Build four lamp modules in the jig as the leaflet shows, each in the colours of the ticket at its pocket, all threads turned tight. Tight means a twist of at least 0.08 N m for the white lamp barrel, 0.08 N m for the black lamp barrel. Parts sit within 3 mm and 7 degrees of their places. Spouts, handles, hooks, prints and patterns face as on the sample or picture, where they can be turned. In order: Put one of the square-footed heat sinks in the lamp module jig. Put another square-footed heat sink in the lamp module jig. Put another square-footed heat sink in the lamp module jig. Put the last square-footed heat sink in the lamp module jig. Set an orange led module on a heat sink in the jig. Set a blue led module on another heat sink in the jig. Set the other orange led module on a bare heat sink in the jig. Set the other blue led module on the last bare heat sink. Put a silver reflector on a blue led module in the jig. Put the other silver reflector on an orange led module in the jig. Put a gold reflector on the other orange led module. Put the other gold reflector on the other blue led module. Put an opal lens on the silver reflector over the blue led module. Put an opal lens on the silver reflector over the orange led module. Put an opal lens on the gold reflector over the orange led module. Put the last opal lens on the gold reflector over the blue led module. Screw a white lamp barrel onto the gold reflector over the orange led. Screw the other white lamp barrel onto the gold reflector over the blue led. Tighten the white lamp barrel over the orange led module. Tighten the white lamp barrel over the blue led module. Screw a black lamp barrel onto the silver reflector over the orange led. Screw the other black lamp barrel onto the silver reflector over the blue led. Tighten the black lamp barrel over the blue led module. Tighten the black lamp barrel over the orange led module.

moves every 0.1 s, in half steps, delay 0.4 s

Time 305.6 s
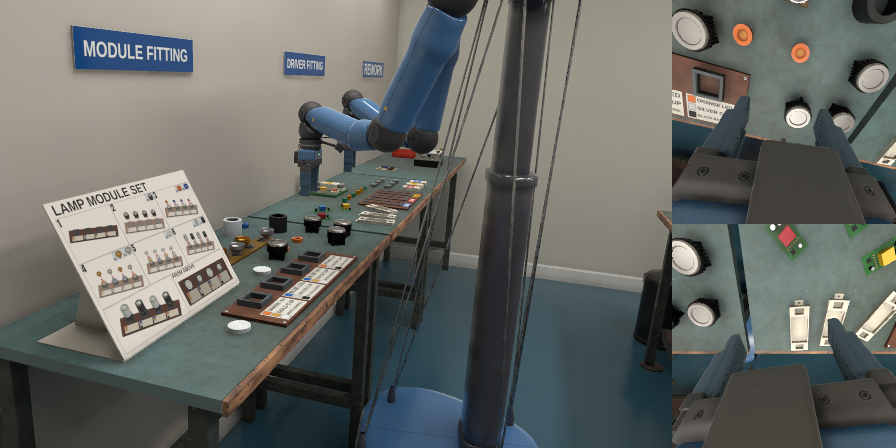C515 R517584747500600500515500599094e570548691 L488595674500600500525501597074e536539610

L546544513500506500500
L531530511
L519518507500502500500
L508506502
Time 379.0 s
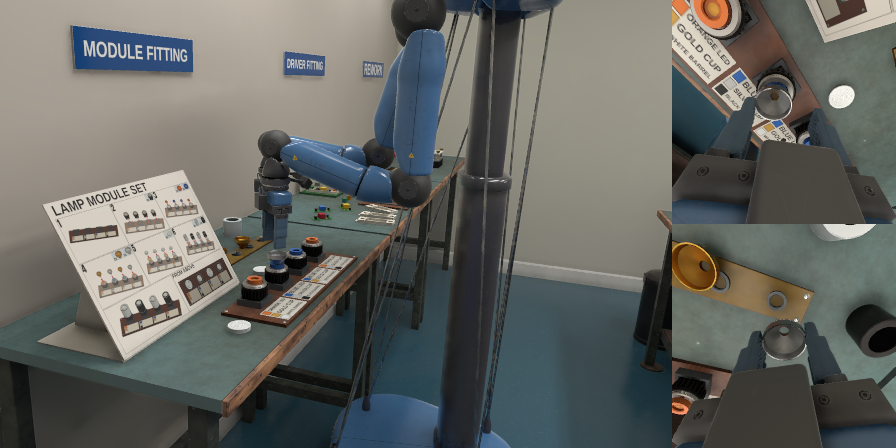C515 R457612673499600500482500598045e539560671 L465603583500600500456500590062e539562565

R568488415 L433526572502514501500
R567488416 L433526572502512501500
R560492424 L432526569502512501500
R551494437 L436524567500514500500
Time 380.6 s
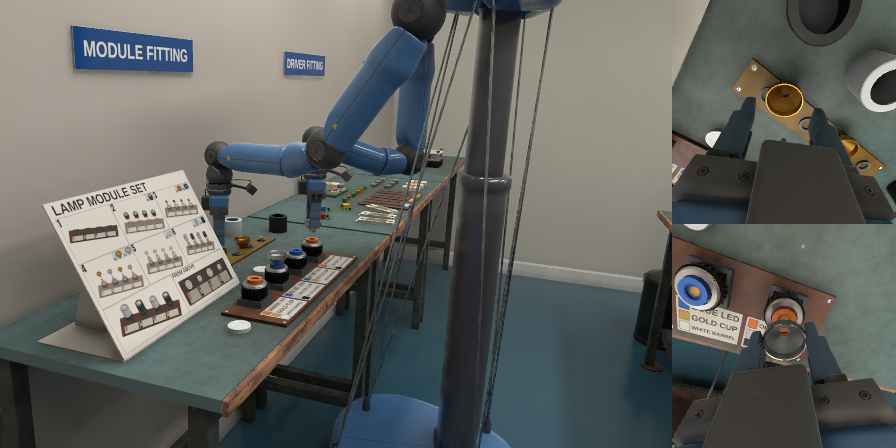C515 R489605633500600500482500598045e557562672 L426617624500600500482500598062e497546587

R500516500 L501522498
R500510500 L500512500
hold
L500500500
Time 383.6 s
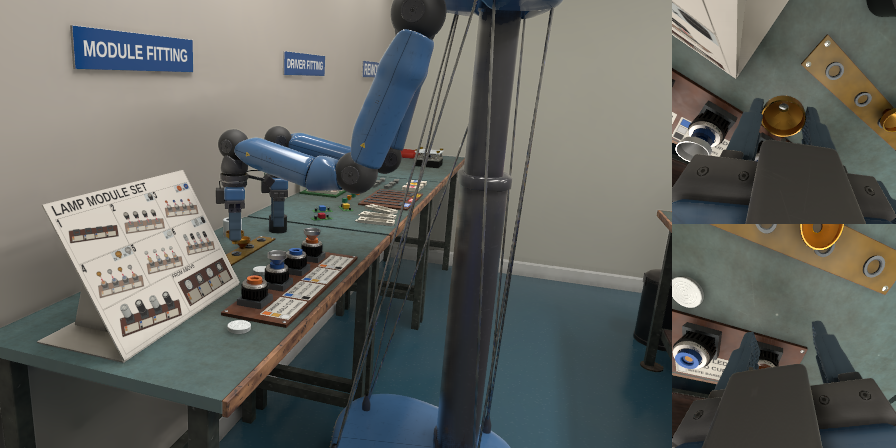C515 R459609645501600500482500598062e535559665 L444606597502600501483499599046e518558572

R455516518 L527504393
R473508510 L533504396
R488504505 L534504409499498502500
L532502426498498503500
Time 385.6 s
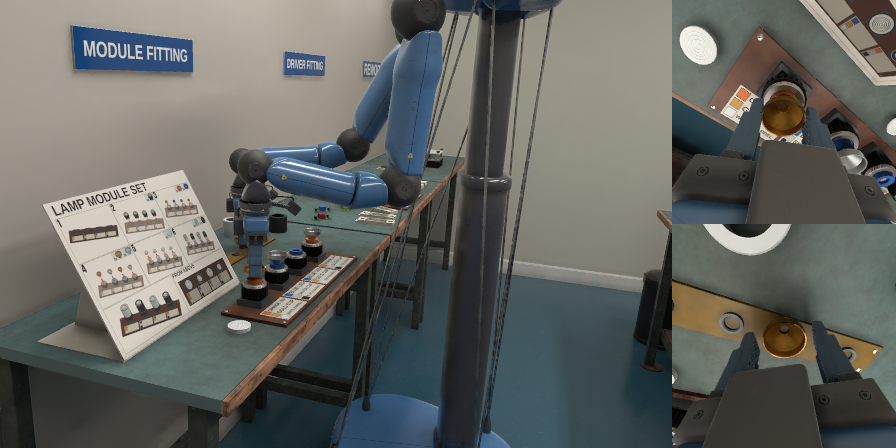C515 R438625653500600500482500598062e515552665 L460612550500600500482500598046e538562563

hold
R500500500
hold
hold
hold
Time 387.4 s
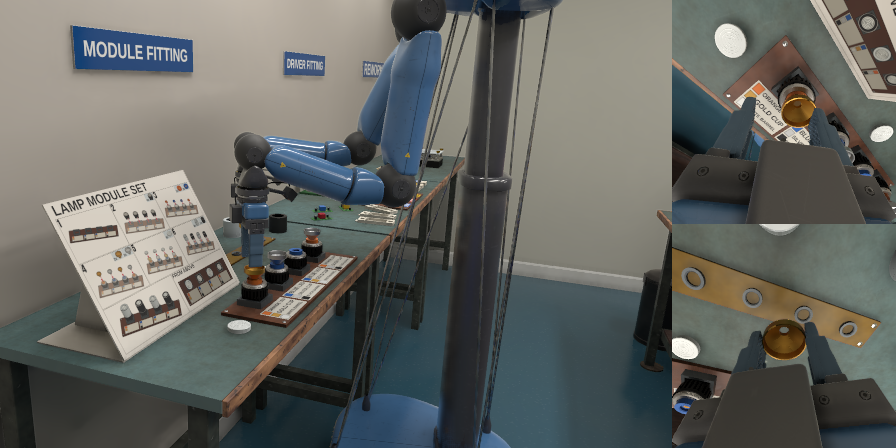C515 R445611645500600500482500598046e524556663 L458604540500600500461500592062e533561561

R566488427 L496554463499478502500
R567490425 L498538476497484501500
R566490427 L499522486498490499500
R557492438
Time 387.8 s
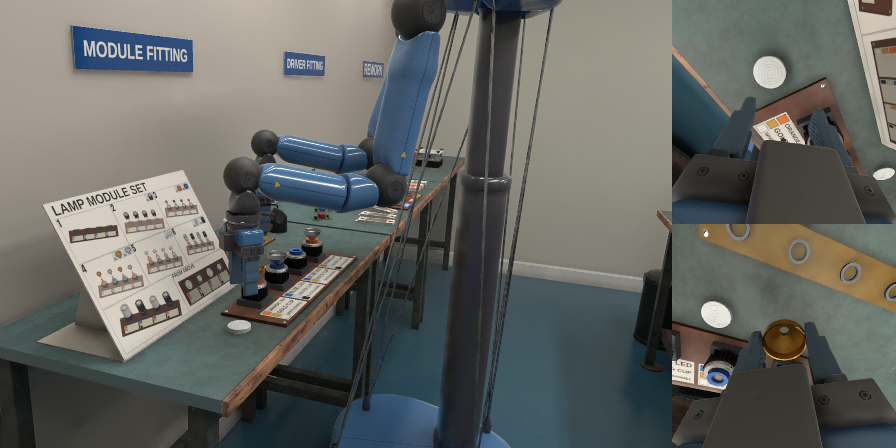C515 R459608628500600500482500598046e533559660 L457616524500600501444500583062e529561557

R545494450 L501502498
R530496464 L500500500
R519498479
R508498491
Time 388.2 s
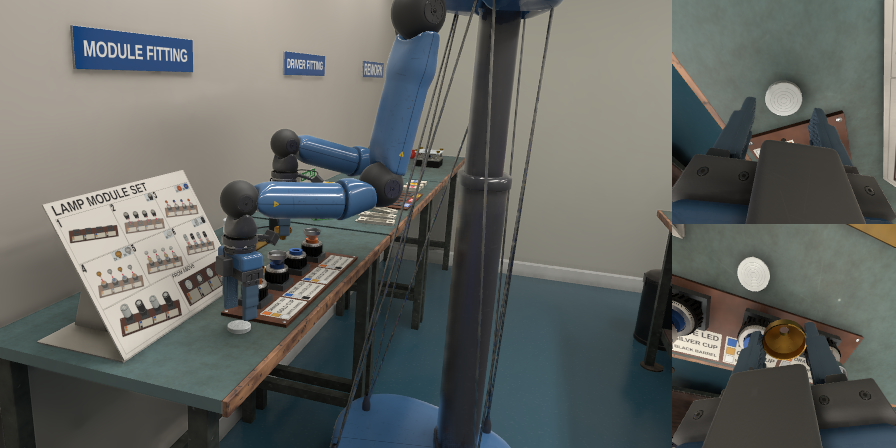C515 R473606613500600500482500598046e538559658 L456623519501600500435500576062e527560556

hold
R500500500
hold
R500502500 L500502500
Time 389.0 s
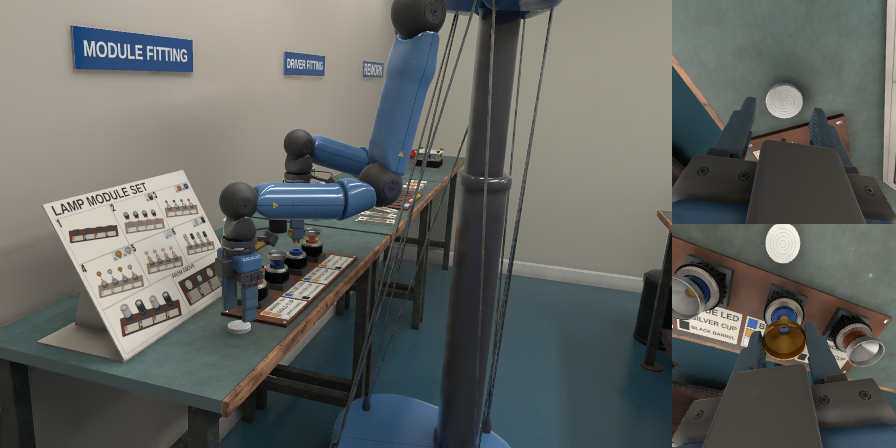C515 R480605606500600500482500598046e539559657 L456623519500600500435500576062e527560556

R500516500 L500518500
R502510501 L500510500
hold
hold
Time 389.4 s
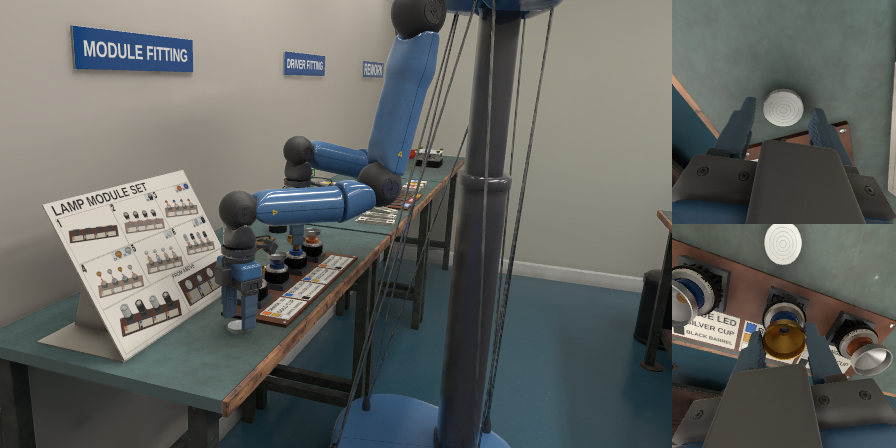C515 R479611606500600500482500598046e540560657 L456629519501600500435500576062e526560556

R500502500500500500516 L500500500500500500474
hold
L500502500
hold
hold
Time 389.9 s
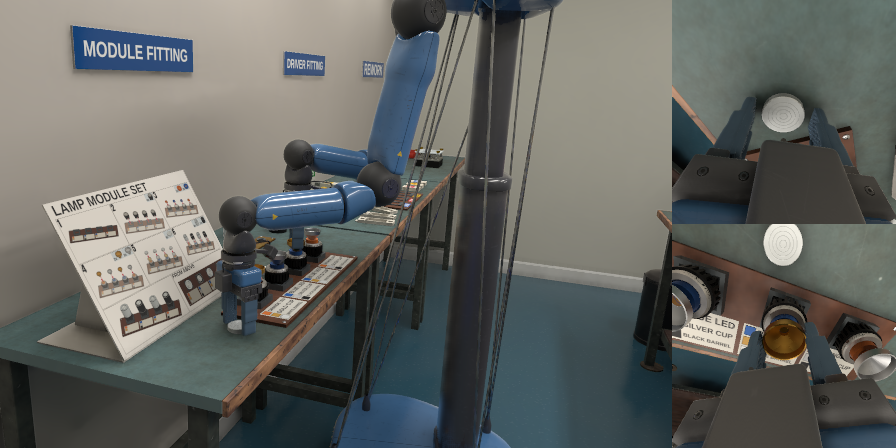C515 R479612606500600500482500598046e540560658 L456630519500600500435500576062e526560556

hold
hold
hold
R500488500 L500486500
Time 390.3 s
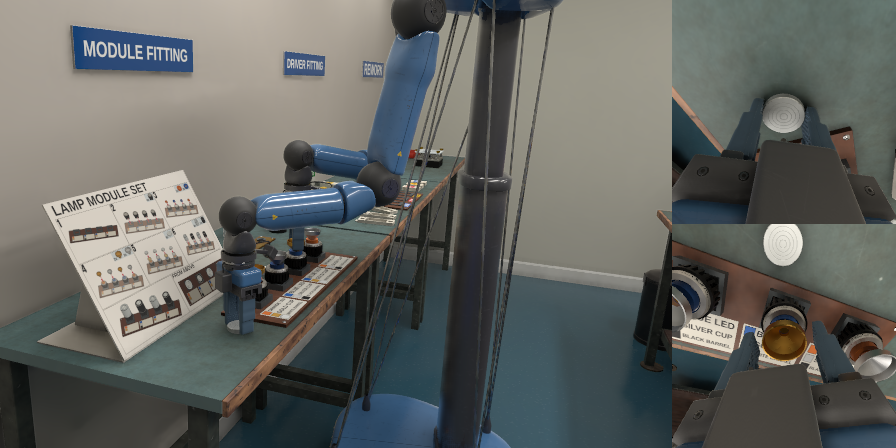C515 R479612606500600500482500598062e540560658 L456630519500600500435500576045e526560556

R499474502 L501468503502502501500
R495460501 L503440511500506500500
R486454501 L506420522500508500500
R463468499 L512414544500508500500
R438490499 L516422565500508500500
R423512497 L519438583500508500500
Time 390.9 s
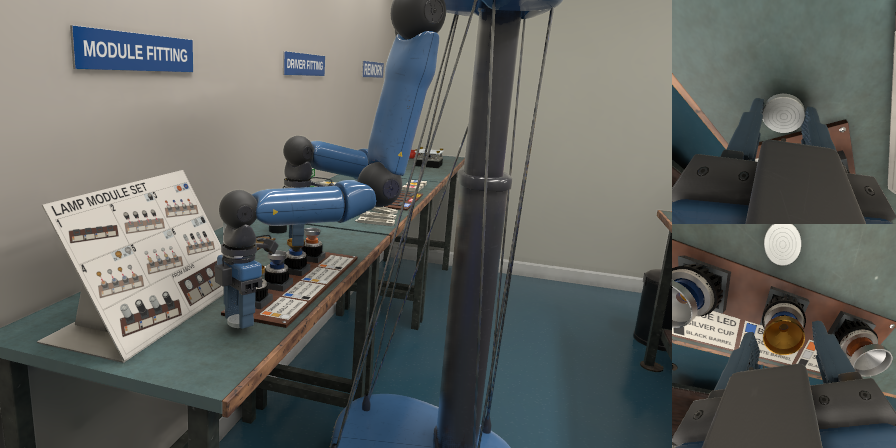C515 R479607606500600500482500598062e539559657 L456623520500600500437500578045e527561557

R422528499 L522454594501508498500
R443548499 L522474601501508498500
R466562499 L523488604503508499500
R486564501 L524494595503508499500
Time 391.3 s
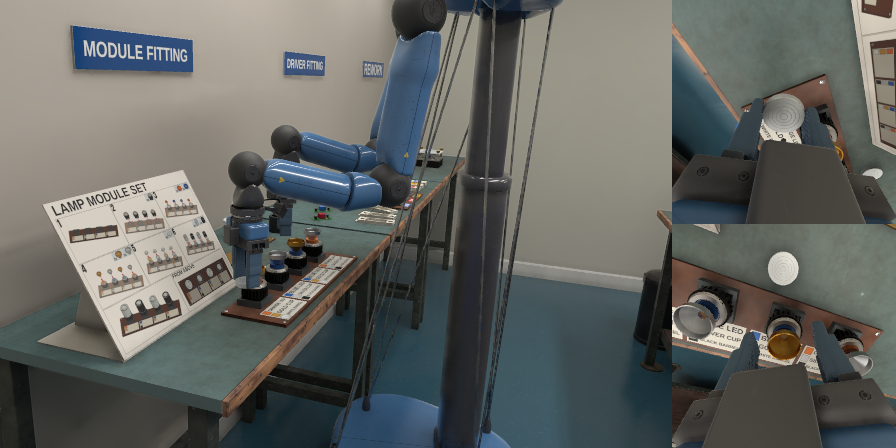C515 R467604605500600500482500598062e531557652 L459607533499600499442500581045e534562561

R496558500 L521498579502508501500
R500544500 L513500556502506501500
R501526498 L508500535
R501512498 L504500516
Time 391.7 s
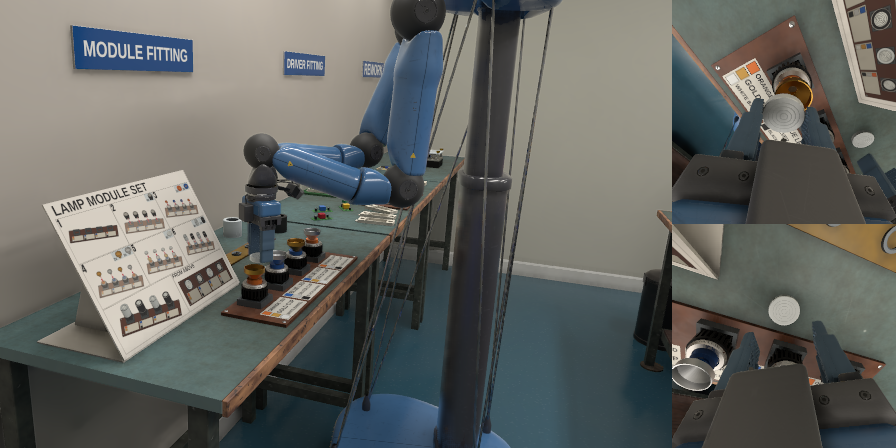C515 R458616605500600500482500598062e524554650 L464603554500600500447500585045e542562564

hold
R500500500
hold
R500500500
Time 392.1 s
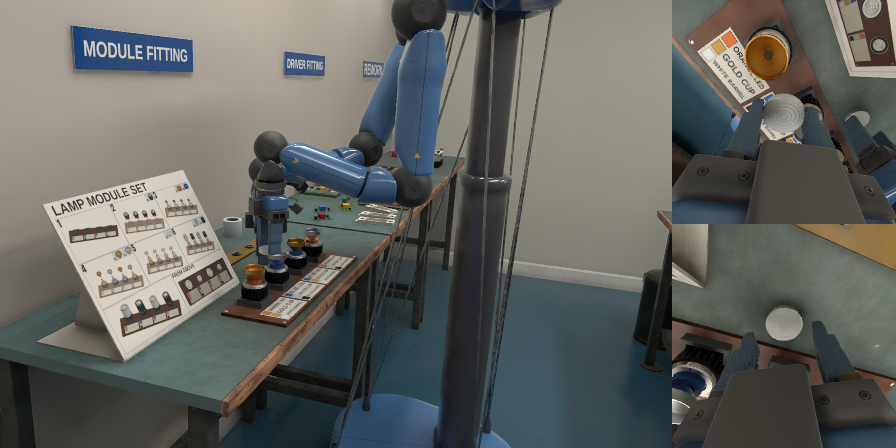C515 R458623605500600500482500598062e524554649 L467603563500600500449500586045e545562564

R500512500
R499524502
R499528502
R500524500
R500518500
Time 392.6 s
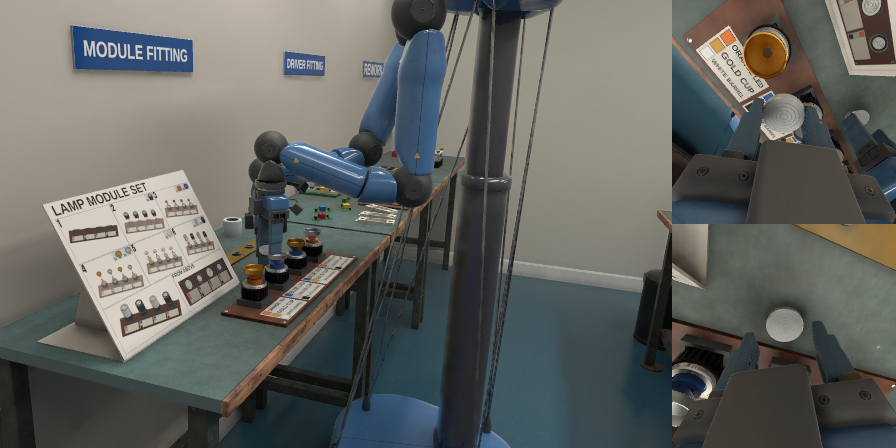C515 R458624605500600500482500598062e523553649 L467603563500600500449500586045e545562564

R500510500
R500504500
hold
R500500500
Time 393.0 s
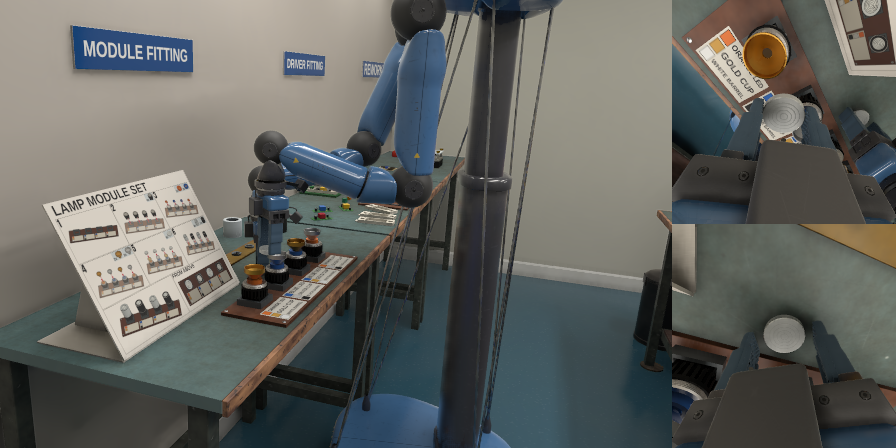C515 R458630605500600500482500598062e522553649 L467603563500600500449500586045e545562564

R500500500500500500474
hold
R500500500
hold
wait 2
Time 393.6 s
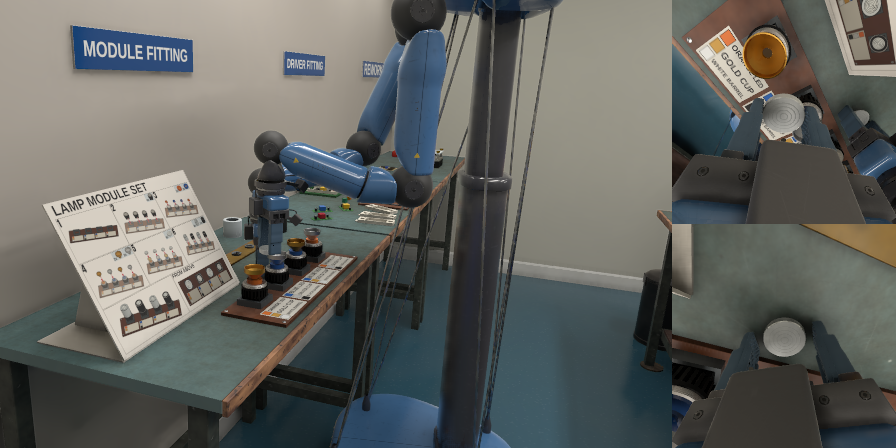C515 R458630605500600500482500598062e522553649 L467603563500600500449500586045e545562564

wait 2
R502486501
R502466501
R505440503
R511418509 L501498503
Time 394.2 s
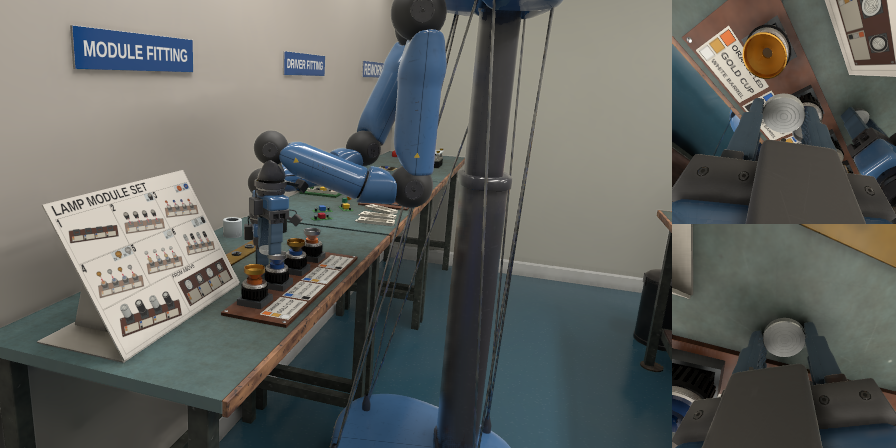C515 R458630605500600500482500598045e522553649 L467603563500600500449500586045e545562564

R523406520 L503498515
R538412534 L508496530
R556434551 L513494549
R571460565 L514494564
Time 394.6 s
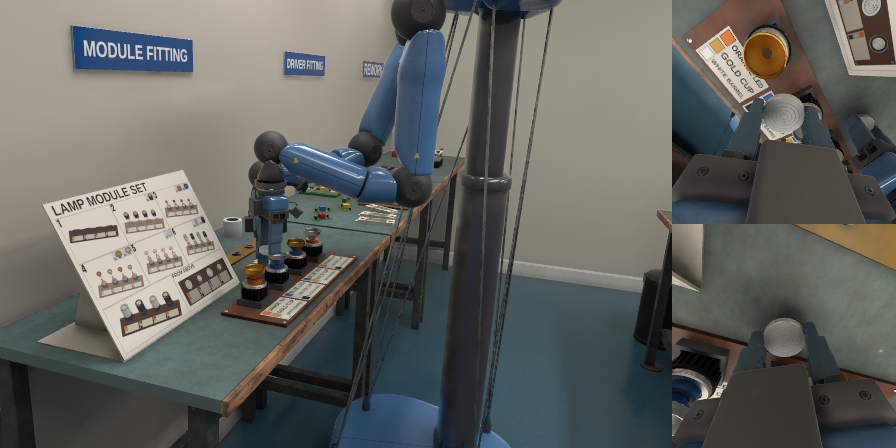C515 R458621606500600500482500598045e525554651 L467603563500600500449500586045e545562564

R579480571 L513496554
R579490571 L510496534
R571494565 L505498515
R559496553
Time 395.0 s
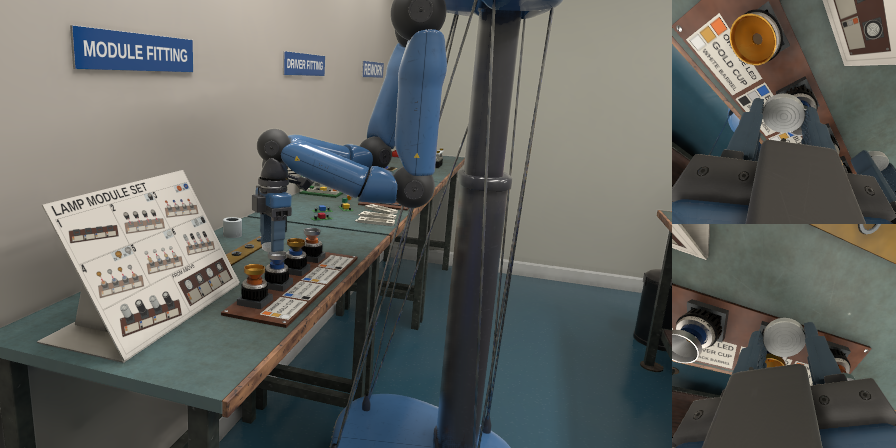C515 R468604614499600499482501598045e537559659 L468602571500600500449500586045e546562563

R542498536
R525498521
R510498510
hold
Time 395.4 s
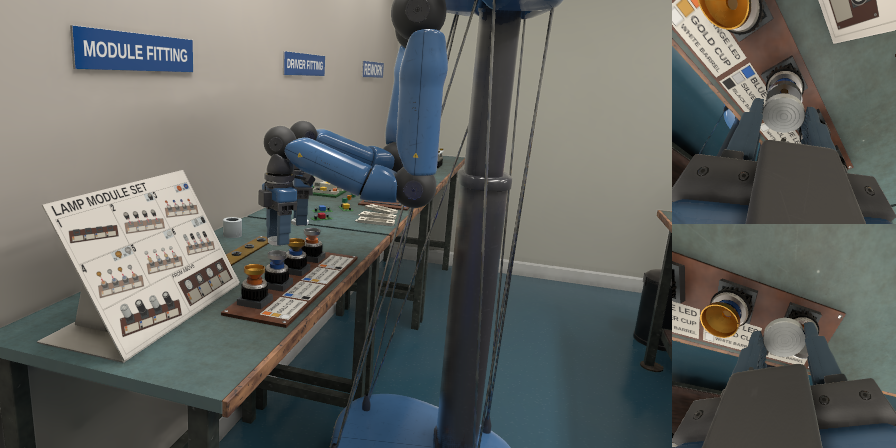C515 R484602629500600499482501598045e553562669 L470601578500600500449500586045e546562563

R500500500
hold
R500502500 L500502500
R500512500 L499512502
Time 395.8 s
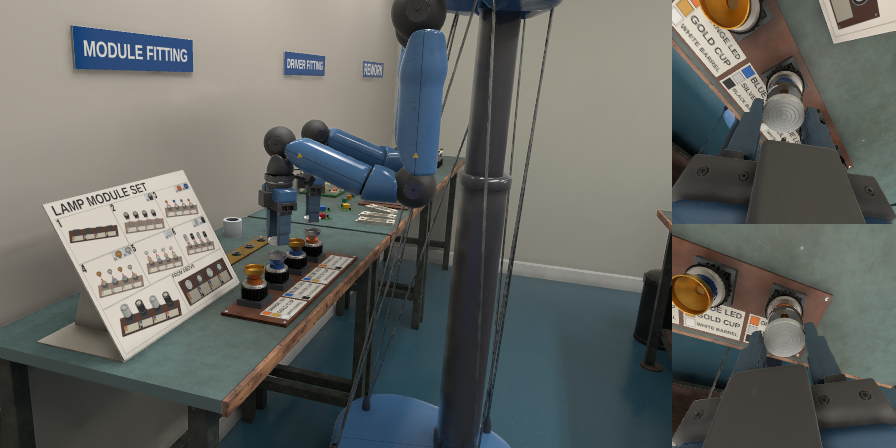C515 R489601633500600500482500598045e556562671 L470601577500600500449500586045e546562563

R500524500 L499522502
R500528500 L499526502
R502526501 L500526500
R502518501 L500518500
R500510500500500500517 L500510500498500499517
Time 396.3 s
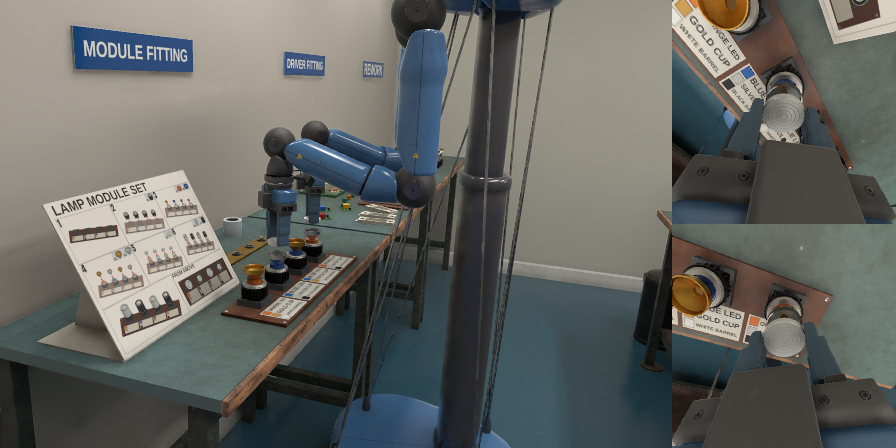C515 R489603633500600500482500598045e557562672 L470603578500600500449500586045e547562563

R500504500 L500504500
hold
hold
hold
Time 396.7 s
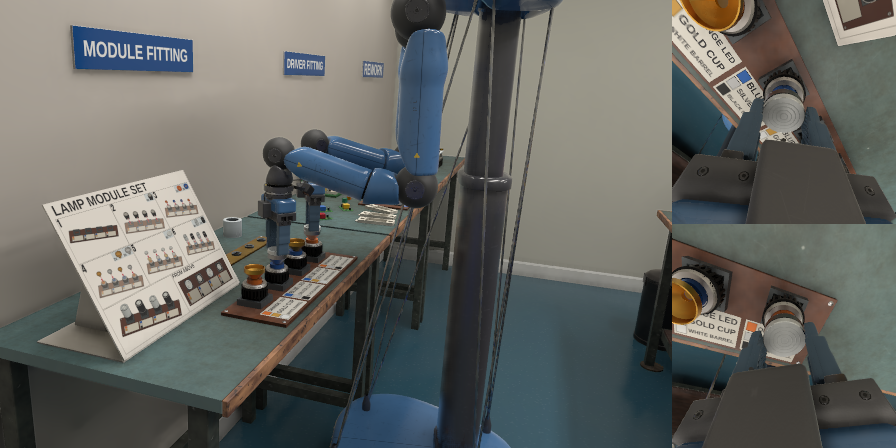C515 R489608633500600500482500598045e557562672 L470608578500600500449500586045e547562563

hold
hold
hold
hold
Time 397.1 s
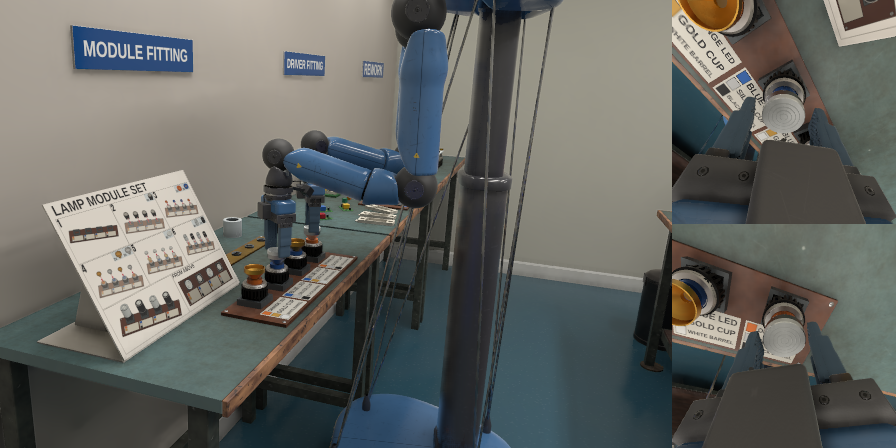C515 R489608633500600500482500598062e557562672 L470609578500600500449501586062e547562563

R500486500500498500500 L500486500500496500500
R498470503500496500500 L503470499500488500500
R488462516500494500500 L517462498502482501500
R477464531500492500500 L537464496500476500500
R468480546500490500500 L559480495500474500500
R463496555500492500500 L569496494500476500500
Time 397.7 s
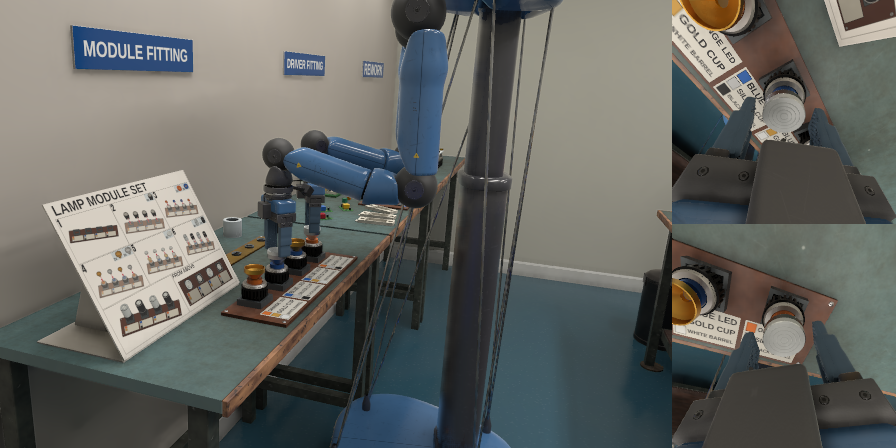C515 R489606633500600500481500598062e557562672 L470606578500600500447501585062e547562563

R468504546502494501500 L556504495500480500500
R479504527502496501500 L533504499500484500500
R490502513 L514504499
R495502504500498500500
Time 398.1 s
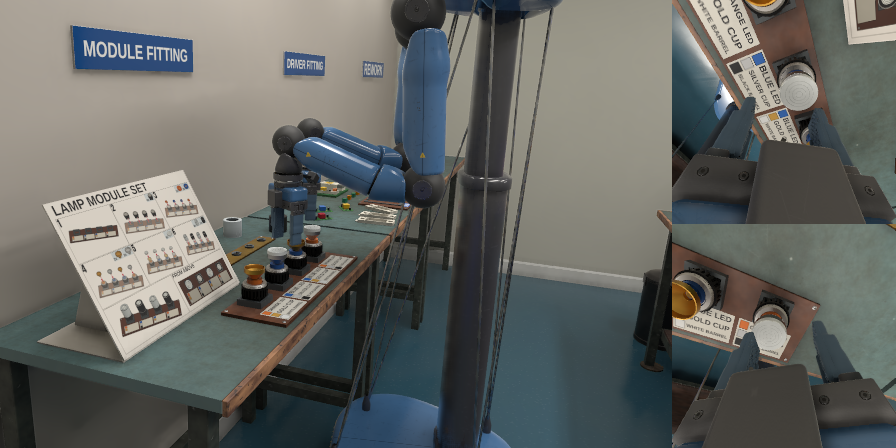C515 R483601641500600499475501597062e554562670 L479601577500600500433500574062e557561561

hold
hold
hold
B500502500
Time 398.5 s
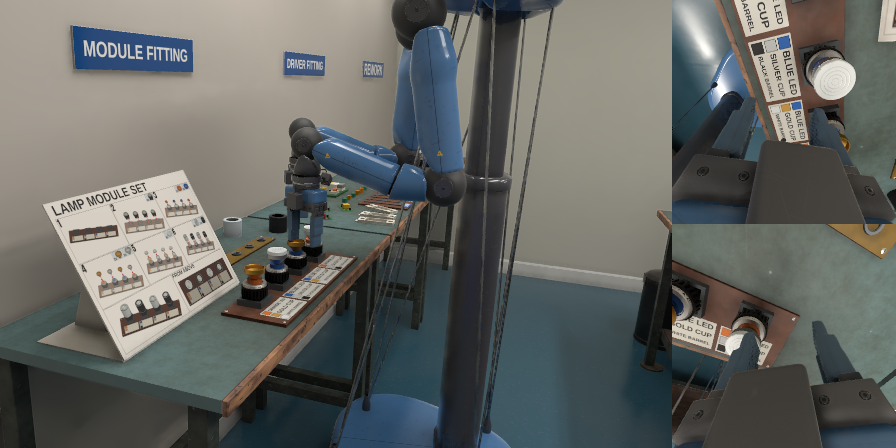C515 R479601647500600500472500596062e553562670 L486601576500600500426500567062e562560559

B499505499
R501498498 B498508497
B498512496
B497515495
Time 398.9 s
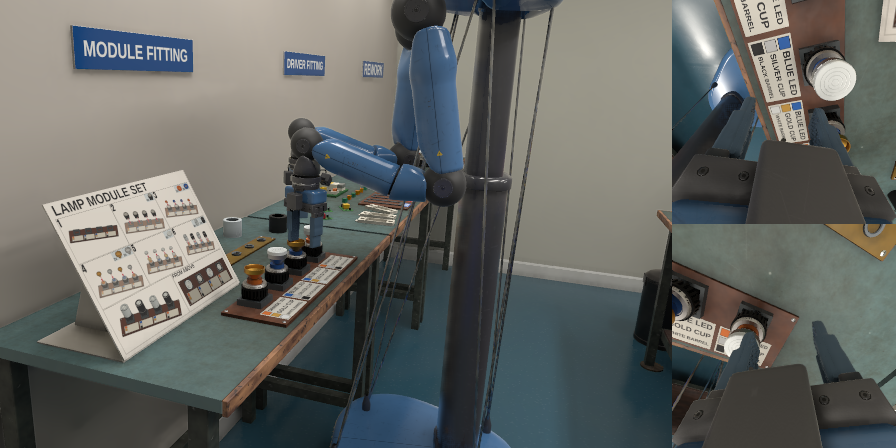C515 R479602646500600500472500596062e553562670 L486601576500600500426500568062e562560559

B497519494
B496522493
B496525493
B495527492
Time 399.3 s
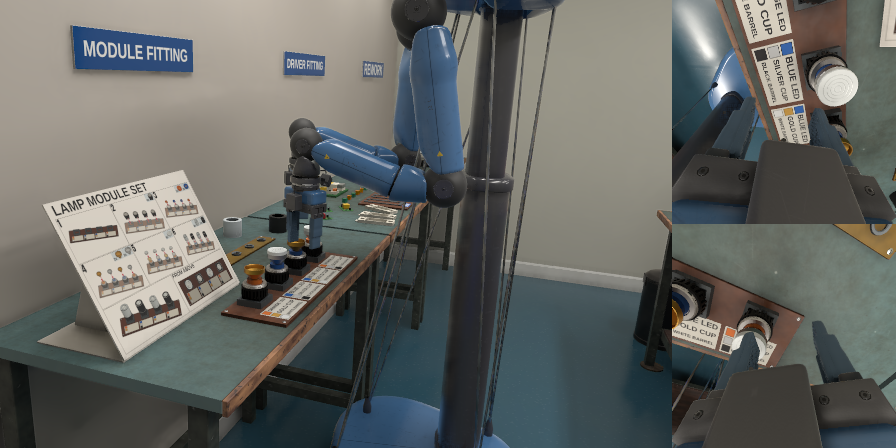C515 R480601643500600500473500596062e554562665 L485601572500600500427500568062e562560554

B495530490
B494533489
B494536489
B493539488
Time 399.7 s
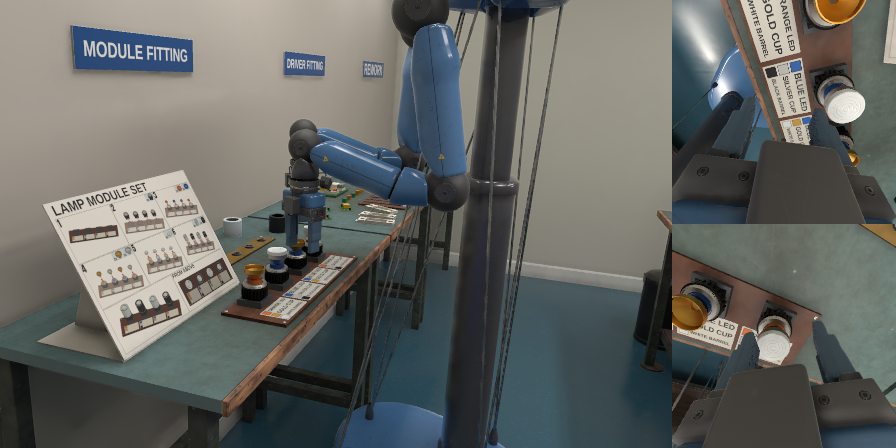C515 R481602634500600500475500597062e556562655 L485601563500600500429500570062e561560544

B493541487
B492543486
B492545486
R500500500 B492547485
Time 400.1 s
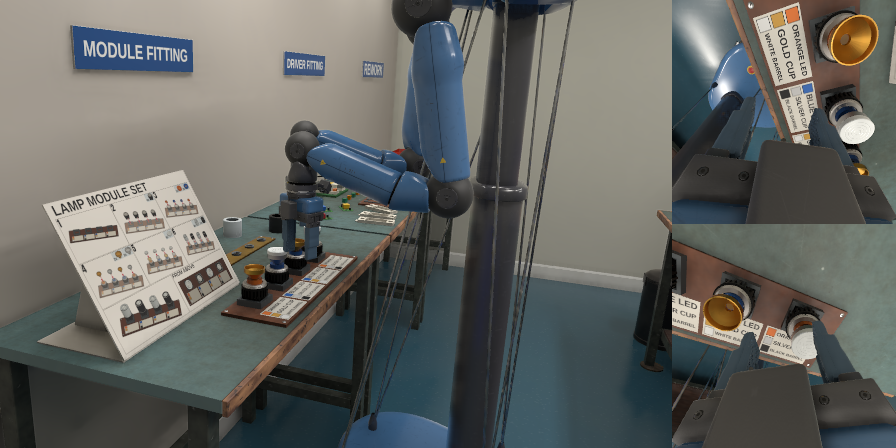C515 R482601621500600500479500598062e558562639 L484601550500600500431500573062e559560528

B492549485
B492550484
B491551484
B491553483
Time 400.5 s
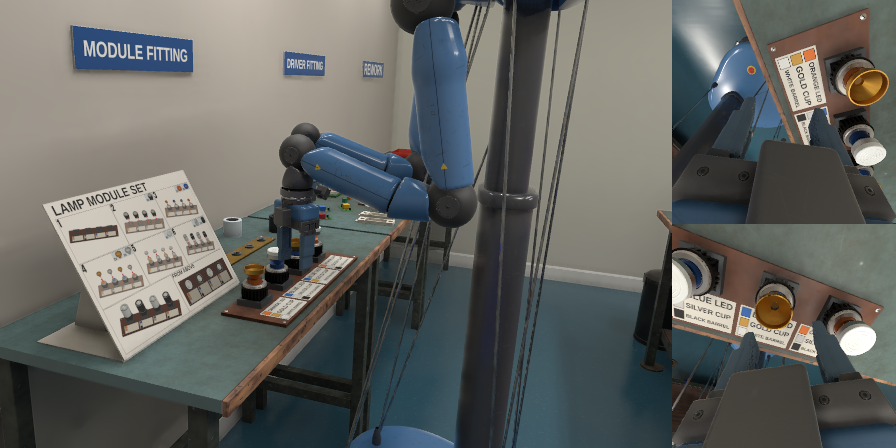C515 R484601604500600500483500599062e560562619 L482601534500600500434500575062e556560508

B491554483
B491555483
B491555483
B491555483
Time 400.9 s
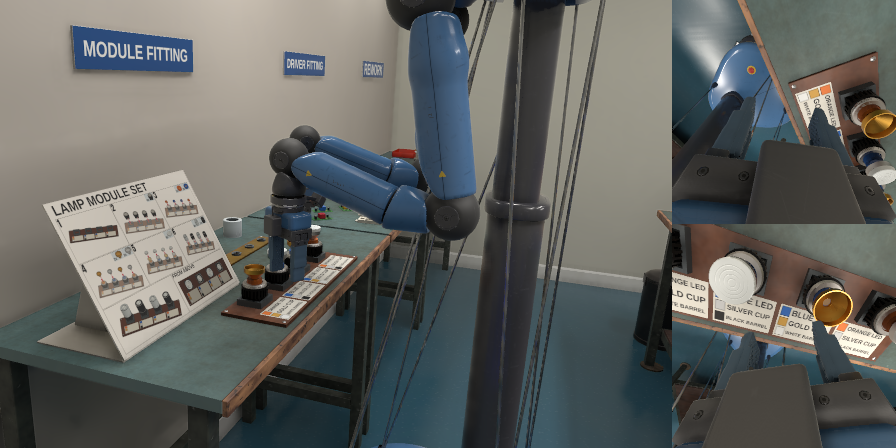C515 R484602586500600500488500599062e561562597 L479602515500600500438500579062e551560486

B491555482
B491555482
B491554483
B491554483
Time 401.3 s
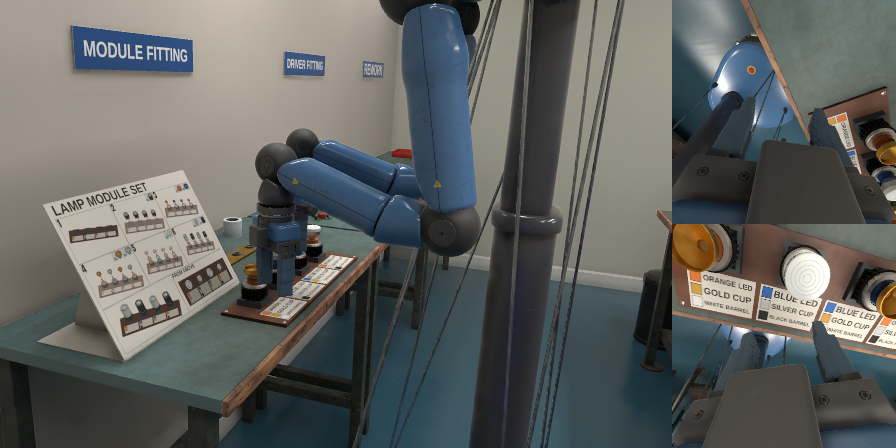C515 R483601565500600500493500600062e560562573 L474601495500600500442500582062e545560463

B491553483
B491552484
B491551484
B491550484
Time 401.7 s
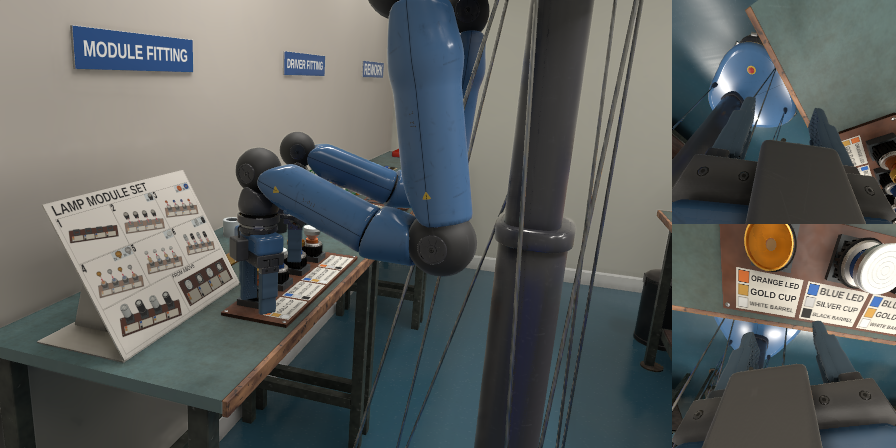C515 R481602546500600500498500600062e559562549 L469601476500600500447500585062e538560440

B492549485
B492547486
B492544486
B493542486
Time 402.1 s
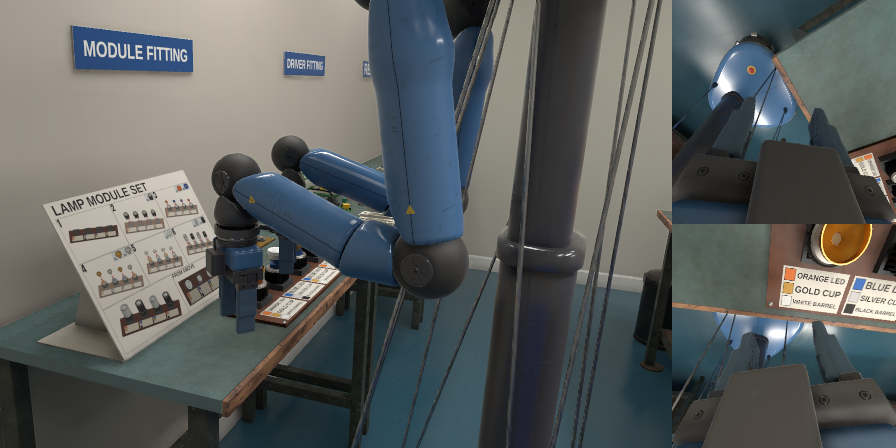C515 R479602527500600500503500600062e556562526 L463602458500600500451500587062e530560418

B493540487
B494538488
B494535489
B494532490
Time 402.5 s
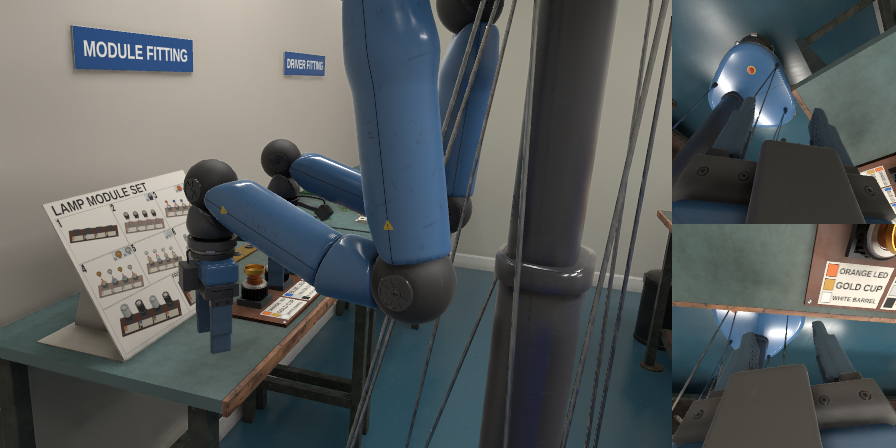C515 R476601511500600500508500600062e553562507 L456602443500600500455500589062e522560400

B494529491
B495527492
B496524493
B497520493
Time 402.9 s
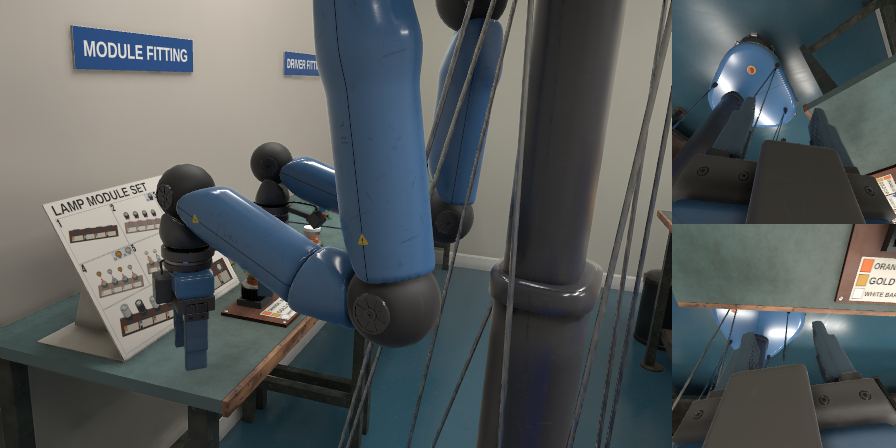C515 R473602498500600500511500599062e550562491 L451602431500600500458500591062e515560386

B497517494
B498514496
B498510497
B499507498
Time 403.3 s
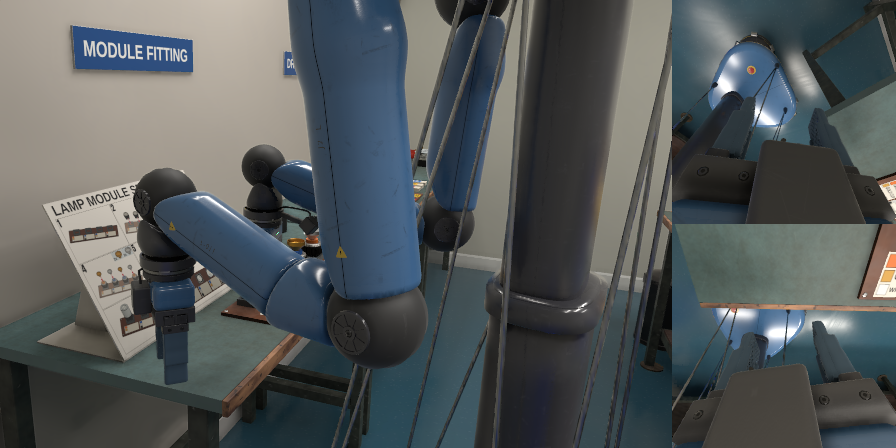C515 R470601489500600500514500599062e548562481 L447602423500600500460500592062e510560376

hold
B500502498
B499504494
B499509488
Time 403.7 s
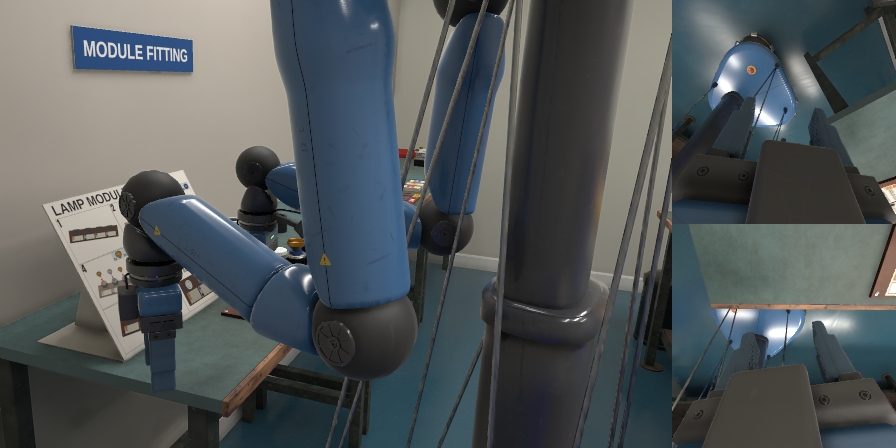C515 R469602486500600500515500599062e546562476 L445602419500600500461500592062e508560372

B500513481
B500518474
L498500496 B499522468
B499527463
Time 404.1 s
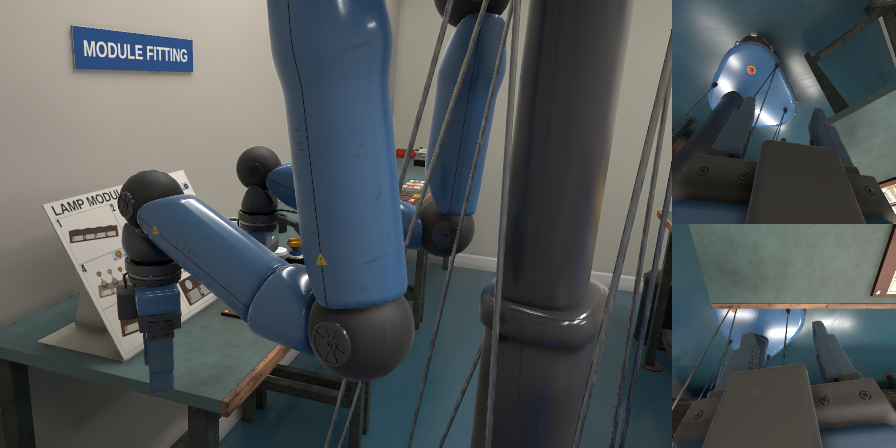C515 R470602486500600499516501599062e546562474 L445601420500600500463500593062e506560371

B500530457
B500534451
B500537446
B500540442
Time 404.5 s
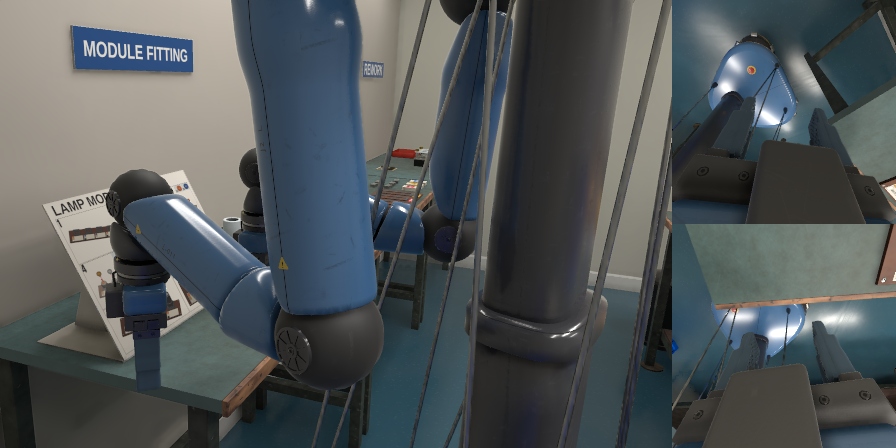C515 R471602483500600500526500597062e547562465 L440601420500600500472500596062e497560366

B501543437
B501547433
B501549429
B501551426
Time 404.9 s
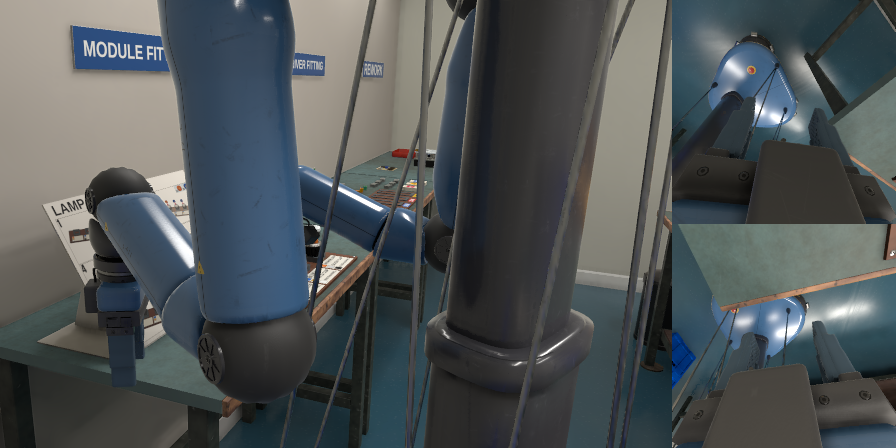C515 R474602480500600500541500591062e545562450 L433601422500600500488500599062e480560360

B501553423
B501555420
B502556418
B502557417
